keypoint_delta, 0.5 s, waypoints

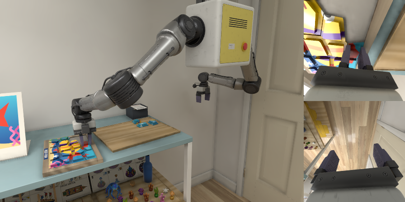R 382 347 1493, 0 100 0, 77 0 64, 94. L -316 391 871, 0 100 0, 90 0 43, 23. Base. Camera 1287, 0 23 97, 100 2 0

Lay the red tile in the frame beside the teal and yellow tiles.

R500500500 L501503499513501507486501494 B500500500
